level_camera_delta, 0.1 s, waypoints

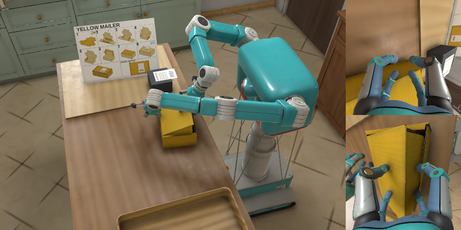R 42 1216 1175, -45 89 -5, 70 32 -63, 77, tips 0 -45 123, 44 0 123, 0 45 124, -47 0 123. L -123 1236 1178, -15 85 51, -74 -44 51, 37, tips 0 25 123, 25 0 123, 0 -25 123, -25 0 123. Base. Camera 1329, -1 73 68, 100 2 0

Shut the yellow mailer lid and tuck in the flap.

R506506500502500484493t500504500i496500500m500495499r505500500 L500499499500500500499t500502500i500500499m500500500r501500500 B500500499
